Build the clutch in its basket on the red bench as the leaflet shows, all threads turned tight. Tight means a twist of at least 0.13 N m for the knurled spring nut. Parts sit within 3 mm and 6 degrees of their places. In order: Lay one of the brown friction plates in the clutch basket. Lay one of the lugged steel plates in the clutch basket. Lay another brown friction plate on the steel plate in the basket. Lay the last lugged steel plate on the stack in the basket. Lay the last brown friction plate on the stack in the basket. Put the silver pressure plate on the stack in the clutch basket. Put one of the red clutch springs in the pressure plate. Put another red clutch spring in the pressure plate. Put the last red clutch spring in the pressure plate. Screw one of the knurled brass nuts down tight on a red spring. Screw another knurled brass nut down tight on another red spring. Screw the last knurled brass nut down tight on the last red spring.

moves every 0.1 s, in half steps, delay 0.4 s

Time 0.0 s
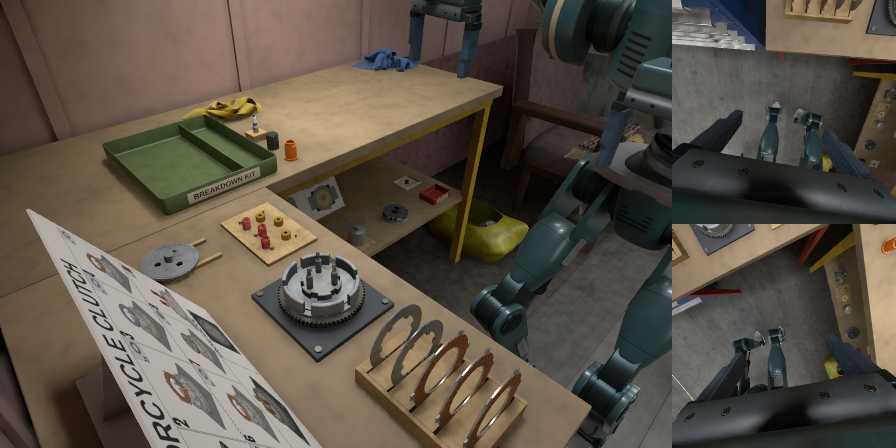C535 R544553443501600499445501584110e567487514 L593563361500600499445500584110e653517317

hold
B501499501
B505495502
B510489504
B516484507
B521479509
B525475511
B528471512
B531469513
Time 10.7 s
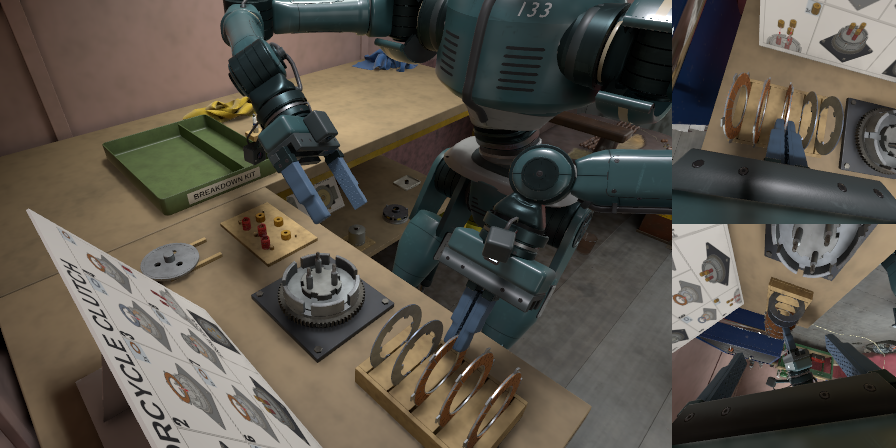C535 R502575365552564444542538582110e459537470 L535603334463586465432500573002e623539325

L498410499
L495400504503500502500
L474412525515500514500
L452434549530500527500e496480502
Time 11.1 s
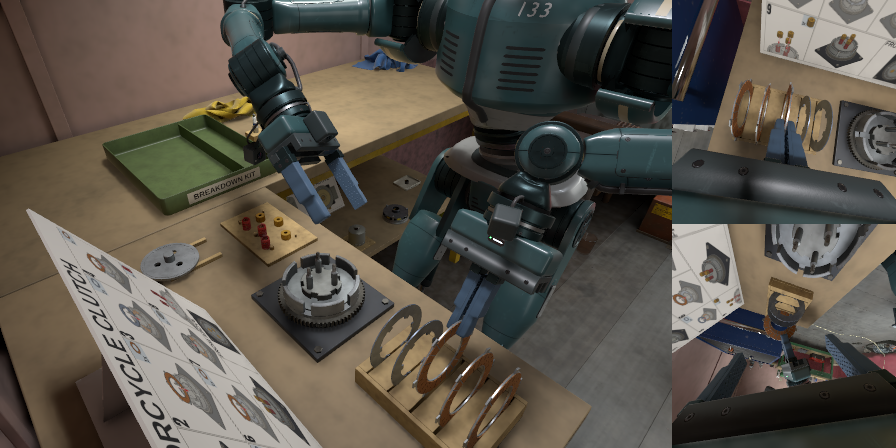C535 R502575365552564444542538582110e459537470 L535594335463586465432500573002e624537325

L433468570541500538500
L426496580548500543500
L432508574546500539500
L444506563538502533500
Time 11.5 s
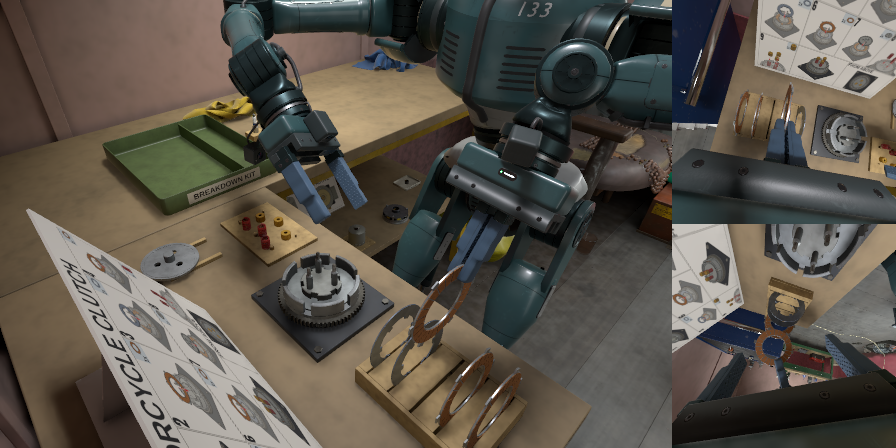C535 R502575365552564444542538582110e459537470 L532575338457586472432490573002e625530326

L457504548528502526500
L469504535520500520500
L484502518512500511500
hold
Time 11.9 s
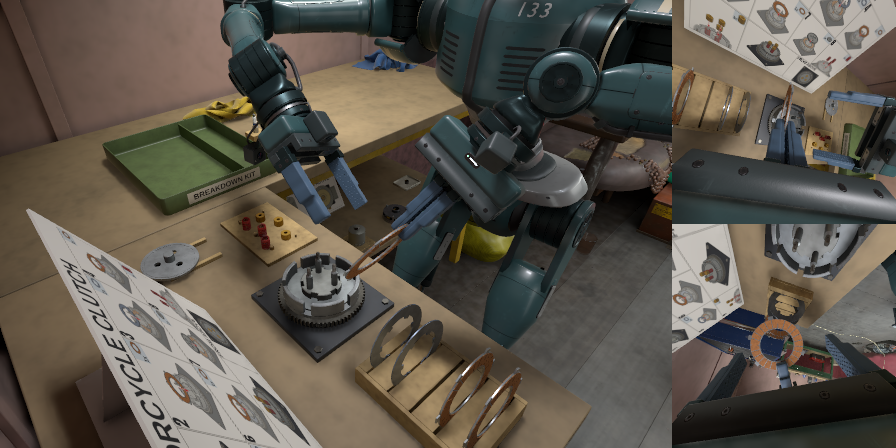C535 R502575365552564444542538582110e459537470 L517574353434575498441450563002e623533325

hold
hold
hold
R507514488500502500500
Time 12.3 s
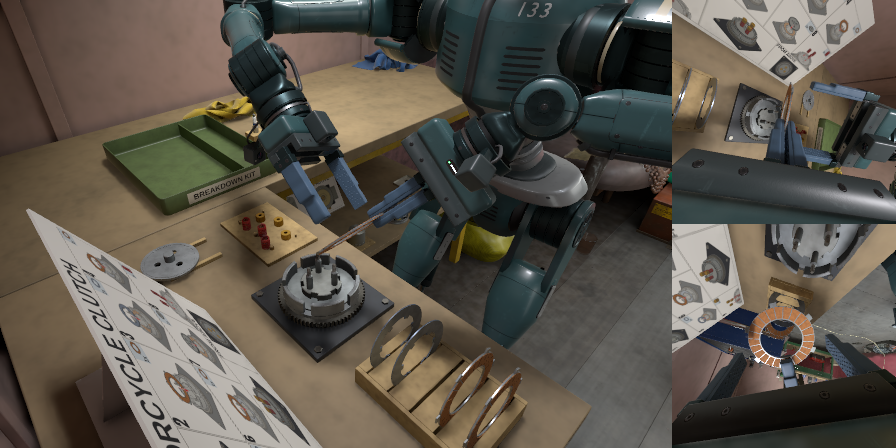C535 R502575365552564444542538582110e459537470 L512574360425566507448435556002e621538325

R513526475501504498500
R516528475
R514522481
R507512490
R502504497
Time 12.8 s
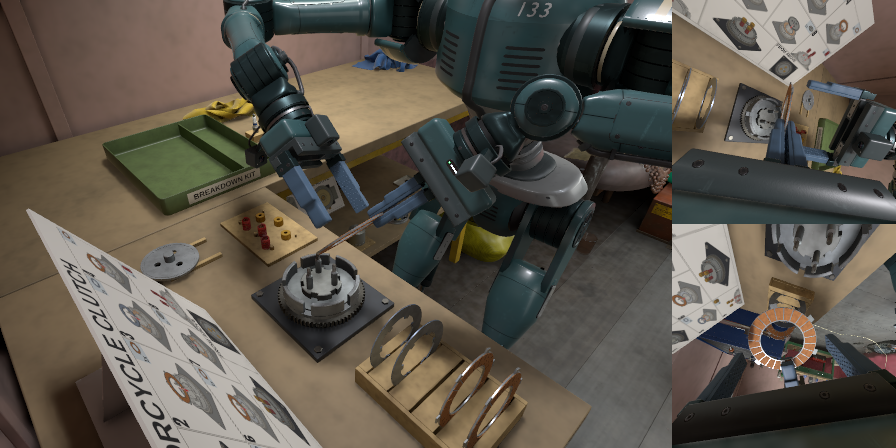C535 R503576364552564443543538582110e459537469 L512574360426566507448436556002e621538325

hold
R500500500500500500484
hold
hold
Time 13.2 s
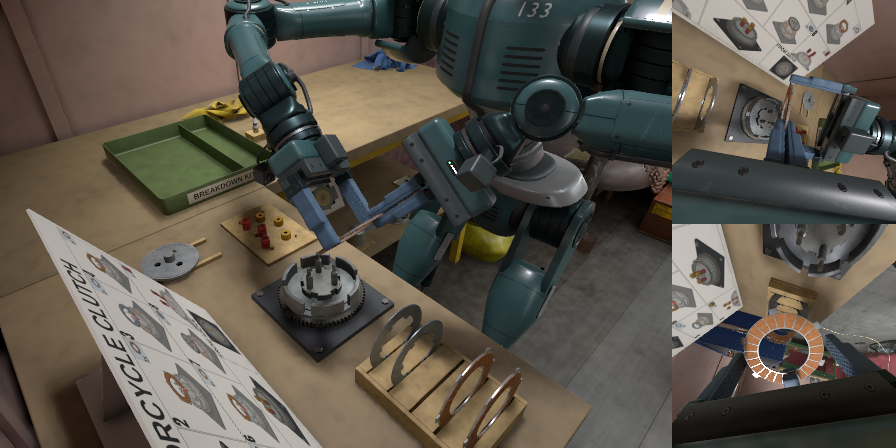C535 R505580360552564443544537582110e460539464 L512574360426566507448436556002e621538325

hold
hold
R502498501500500500493
R502498501500500500504
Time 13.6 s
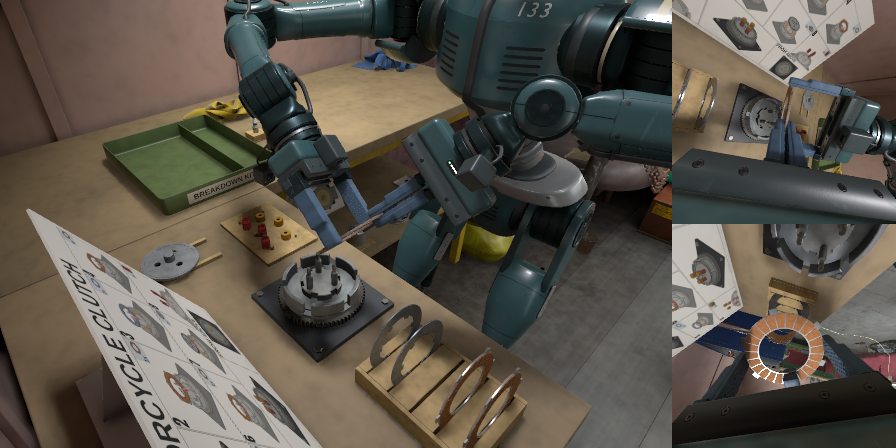C535 R505580360552564443544537582099e460539464 L512574360426566507448436556002e621538325

hold
R500500500
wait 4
L500500500500500500516
hold
hold
hold
L508494499
L521480498
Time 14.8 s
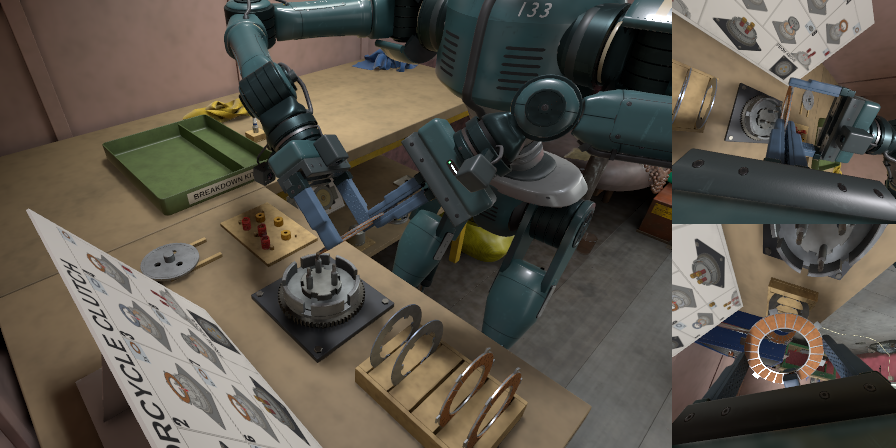C535 R506580360552564443544537582099e460539464 L512574360426566507448436556009e621538325

R498504503504496505500 L539476494492500494500
R494510508508492513500 L554484488480500483500
R488518516515484524500 L551510481467500471500e499470502
R482528524523478537500 L537542477457500458500e455468494
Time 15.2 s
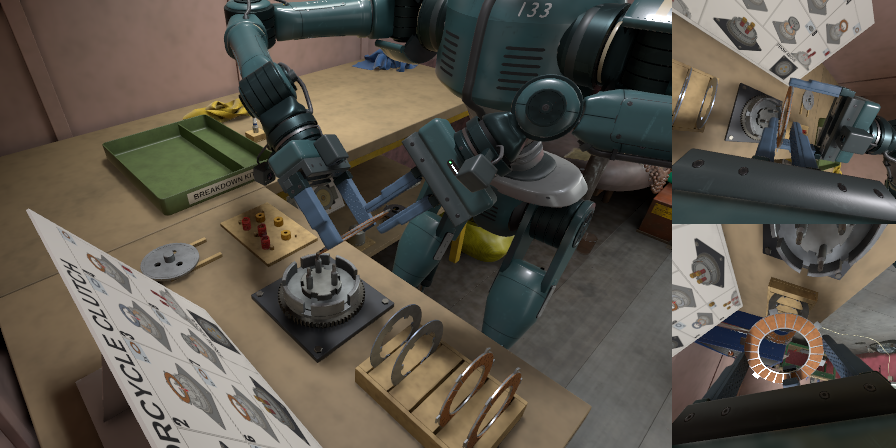C535 R506580360552564443544537582099e460539464 L513573359426566507448436556018e623537325

R477532528528472543500 L525562476452500454500e423476493
R473534530530470547500 L521566475451500456500e411482496
R472534531530468550500 L517562480459500465500
R471532533532468551500e534456448 L510558490477500478500
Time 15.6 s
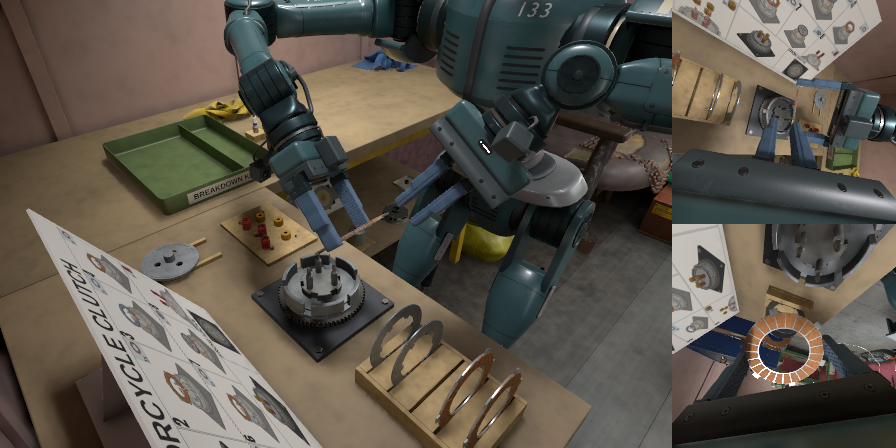C535 R504582362549572451535536587099e461537462 L522571357434575498442450564018e626533326

R470540530530470547500e535466449 L505552496490500490500
R474554525526474542500 L503538500
R481560519519482529500 L502522501
R493558510509490514500
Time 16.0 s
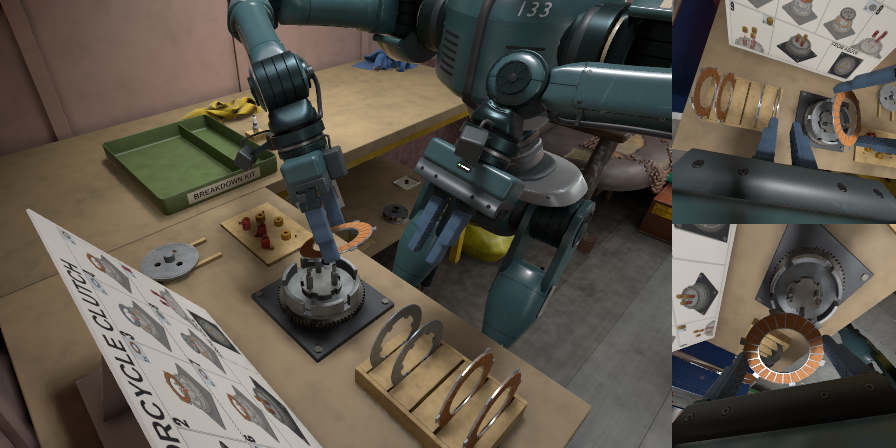C535 R499591369524595481500520598099e467525450 L527586352461586468433497574018e607530325

R499548502 L500502500
R500538500
R500526500
hold
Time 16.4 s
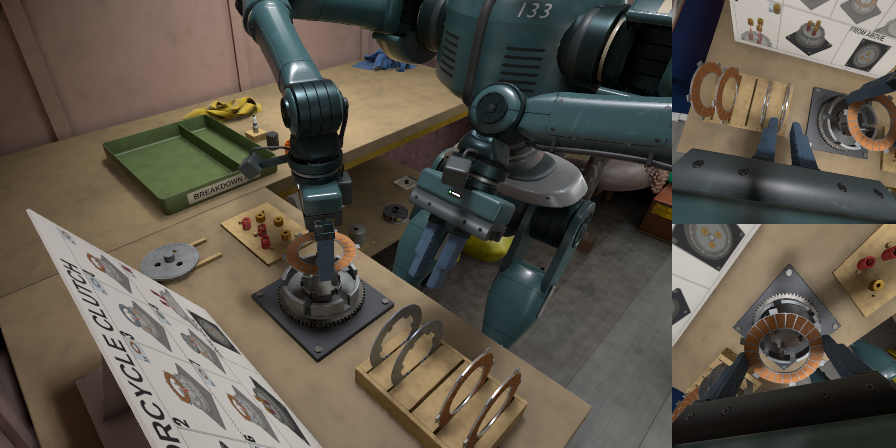C535 R494601374501600499481502598099e472524443 L527593352463586466432500574018e606533325

hold
hold
hold
hold
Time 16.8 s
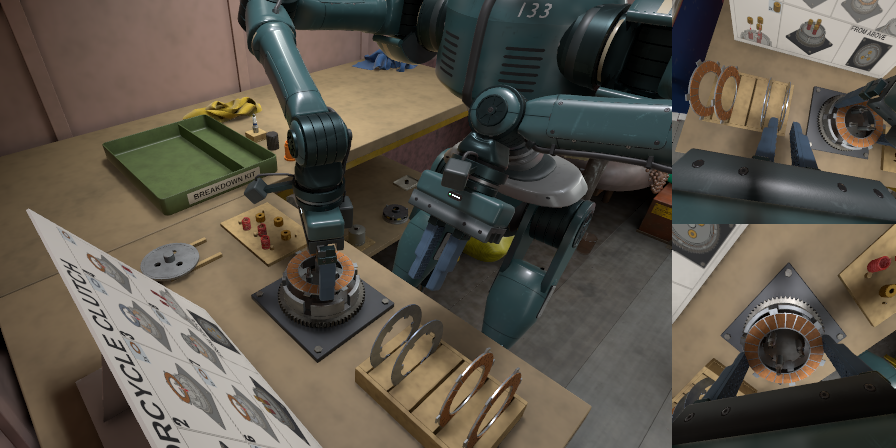C535 R494609374499600500480500598099e472528441 L527593352463586466433500574018e606533325

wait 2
R500504500 L494514495
R500506500500498500500 L486530489
R500508500 L484540485
R500506500 L484540485
R500504500 L487532488
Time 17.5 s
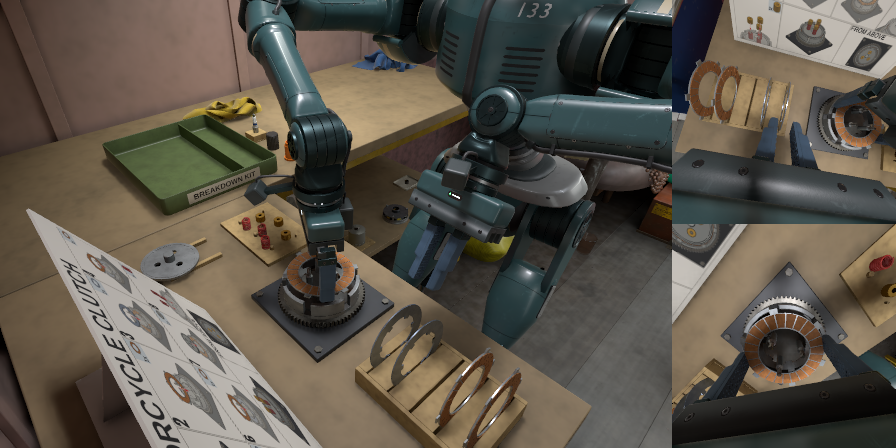C535 R494610374500600500480500598099e472529441 L527593352463586466432500574018e606534325

L490524490
L495512496
L498504499
hold
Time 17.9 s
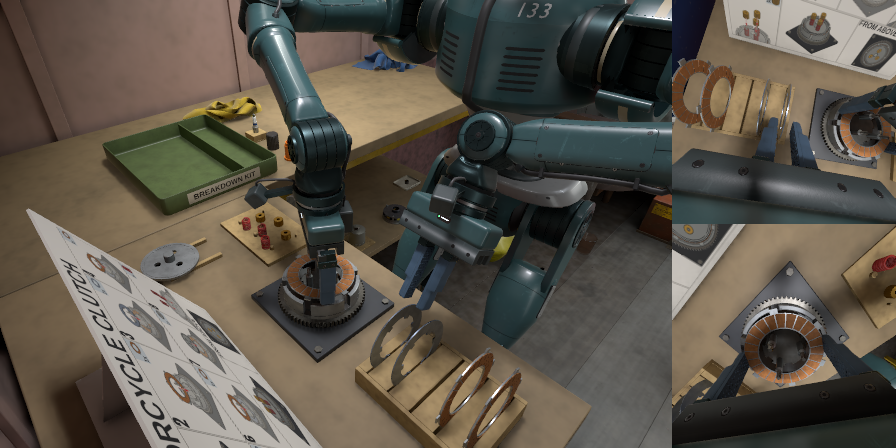C535 R494611374500600500479500598099e472529441 L524601349463587466432500574018e604537325

R500500500500500500511 L500500500500500500482
hold
hold
hold
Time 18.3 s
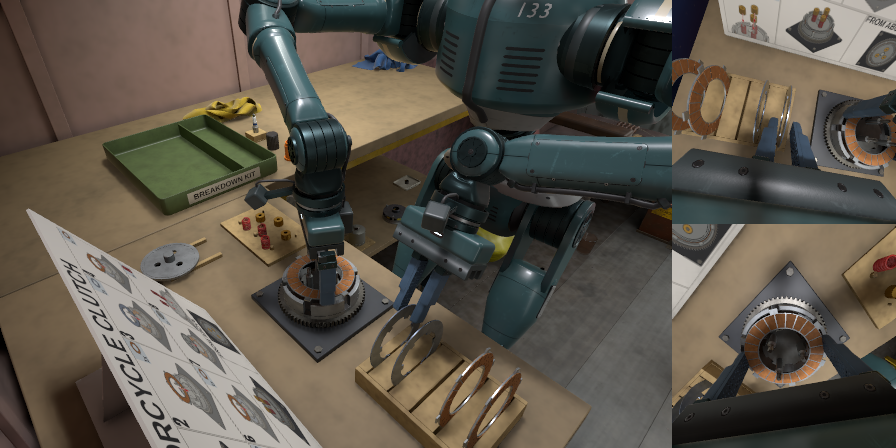C535 R494611374500600500479500598099e472530441 L523604348463586466433500574018e603539325

hold
hold
hold
hold
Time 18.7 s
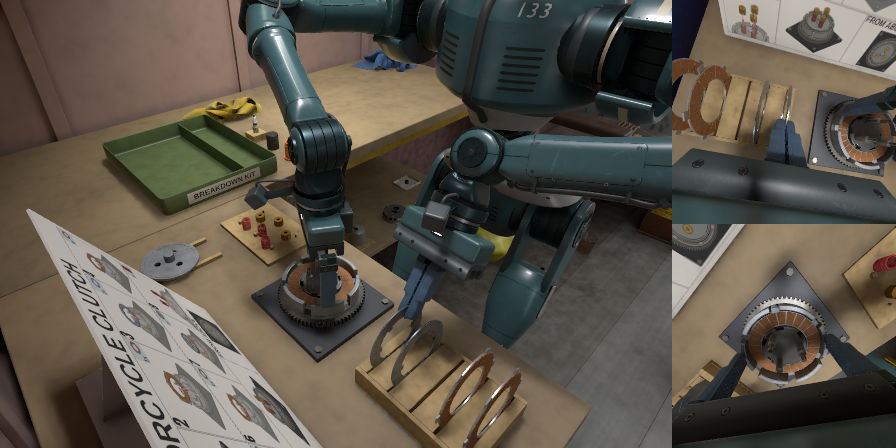C535 R494611374500600500479500598110e472530441 L523604348463586466432500574001e603539325

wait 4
R500488500 L500484500
R500476500 L500468500
R500460500 L500448500
R500446500498502499500 L500432500
R505426496493508490500 L498412499e506448505
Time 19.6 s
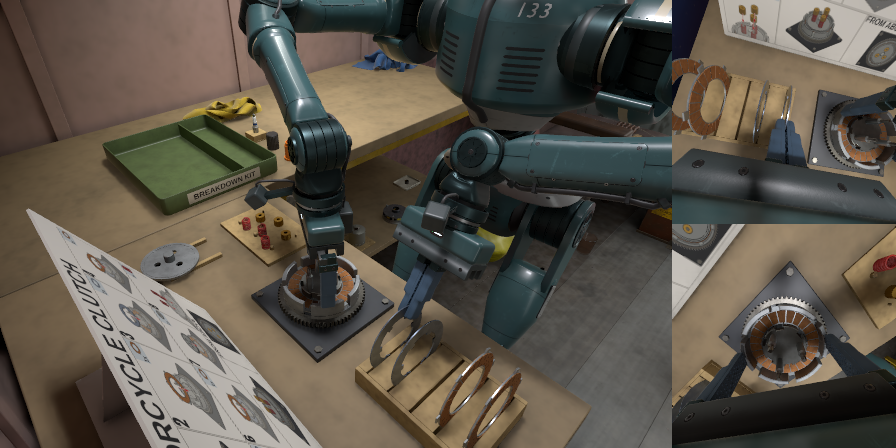C535 R494610374500600500479500598110e472529441 L523603348463587466432500574001e603538325

R512416491485514476500 L496400502500498503500e509448504
R517428487477522463500 L488408513514498515500e526470502
R520448483470530453500 L477430525530500527500e541496498
R523458479468532449500 L469464532543500537500e547520497
